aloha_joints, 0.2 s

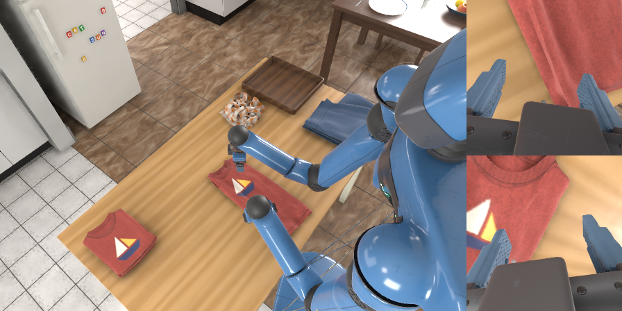R joints 3 14 101 -16 -111 -25, 518 -298 94, 5 -26 -96, 26 -93 27, 88. L joints -37 3 113 16 -101 -13, 374 -80 88, 3 -37 -93, -82 -54 19, 88. Torso joints 703. Base. Camera 265 480 1213, 21 -56 -80, -95 -31 -2
[-0.641, 0.057, 1.975, 0.285, -1.770, -0.222, 0.93, 0.055, 0.252, 1.764, -0.282, -1.941, -0.441, 0.94, 0.703, 0.000, 0.000, 0.000]

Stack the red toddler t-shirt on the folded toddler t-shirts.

[-0.664, 0.094, 1.948, 0.217, -1.792, -0.336, 0.98, 0.109, 0.201, 1.839, -0.220, -1.947, -0.588, 0.98, 0.703, 0.000, 0.000, 0.000]
